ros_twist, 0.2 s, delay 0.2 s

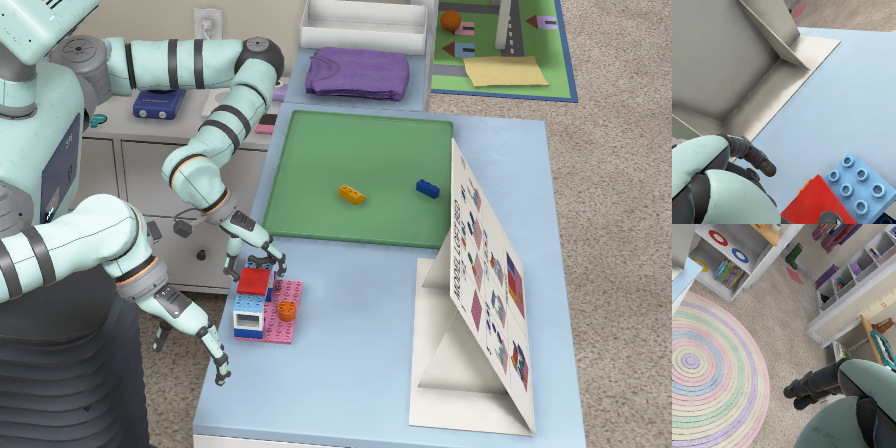R 413 -391 272, 0 0 -100, 93 -38 0, 81, tips 13 -10 103, 18 89 104, 3 90 105. L 419 6 99, 0 0 -100, -100 0 0, 33, tips 33 -17 97, 13 -87 97, 4 -38 77. Base. Camera 680 -1354 1204, -7 81 -59, 99 11 3

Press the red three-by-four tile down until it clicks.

right_twist: {linear: {x: 0.000, y: 0.000, z: 0.000}, angular: {x: 0.00, y: 0.00, z: 0.00}}
right_gripper: {position: 0.081}
right_thumb: {thumb_x: 0.000, thumb_y: 0.000, thumb_z: 0.000}
right_index: {index_x: 0.000, index_y: 0.000, index_z: 0.000}
right_middle: {middle_x: 0.000, middle_y: 0.000, middle_z: 0.000}
left_twist: {linear: {x: 0.000, y: 0.000, z: 0.000}, angular: {x: 0.00, y: 0.00, z: 0.00}}
left_gripper: {position: 0.024}
left_thumb: {thumb_x: -0.022, thumb_y: -0.039, thumb_z: -0.033}
left_index: {index_x: 0.000, index_y: 0.000, index_z: 0.000}
left_middle: {middle_x: 0.003, middle_y: -0.004, middle_z: -0.004}
cmd_vel: {linear: {x: 0.000, y: 0.000}, angular: {z: 0.00}}
